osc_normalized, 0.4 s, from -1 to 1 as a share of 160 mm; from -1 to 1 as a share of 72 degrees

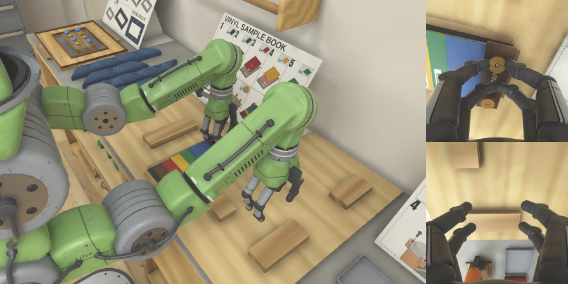R 493 -231 884, 0 0 -100, 100 2 0, 71, tips 18 -43 147, 18 43 147, -18 43 146, -18 -43 146. L 566 48 836, 1 0 -100, 98 20 0, 17, tips 20 17 146, 18 -17 146, -18 -5 142, -18 5 142. Base. Camera 120 -510 1447, 45 60 -66, 81 -59 2

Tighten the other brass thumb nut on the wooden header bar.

[0.000, 0.000, 0.000, 0.000, 0.000, 0.000, -0.12, 0.000, 0.000, 0.000, 0.000, 0.000, 0.000, 0.000, 0.000, 0.000, 0.000, 0.000, 0.000, -0.010, -0.002, 0.005, 0.000, 0.001, -0.086, 0.96, 0.000, 0.000, 0.000, 0.000, 0.000, 0.000, 0.000, 0.000, 0.000, 0.000, 0.000, 0.000, 0.000, 0.000, 0.000]
